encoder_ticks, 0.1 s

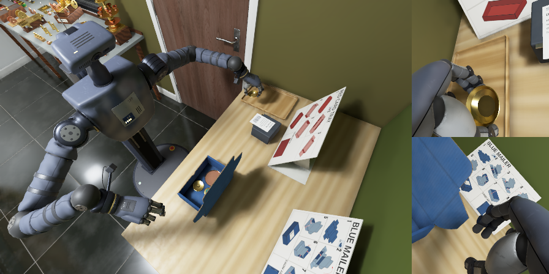R joints 48 68 -29 127 72 -66 21, 495 -236 274, 22 12 -97, 84 47 25, 35, tips 15 22 124, 23 72 125, 6 72 125, -10 40 66, -21 39 60. L joints -28 65 34 110 49 -69 34, 431 562 115, 1 1 -100, -88 -47 -2, 47, tips 16 -17 124, 24 -78 126, 6 -78 125, -10 -41 63, -22 -40 57. Torso joints 660. Base. Camera 778 -205 969, -39 37 -84, 79 60 -9
2591,2826,1715,3493,2868,1293,2292,35,15,22,124,23,72,125,6,72,125,-10,40,66,-21,39,60,1731,2783,2439,3295,2605,1262,2439,47,16,-17,124,24,-78,126,6,-78,125,-10,-41,63,-22,-40,57,660,0,0,2048

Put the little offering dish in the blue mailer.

2589,2827,1714,3494,2867,1296,2292,35,15,22,124,23,72,125,6,72,125,-10,40,65,-21,39,60,1757,2811,2370,3364,2595,1255,2505,32,16,-18,124,24,-77,126,6,-76,125,-10,-41,63,-21,-39,57,661,0,0,2048
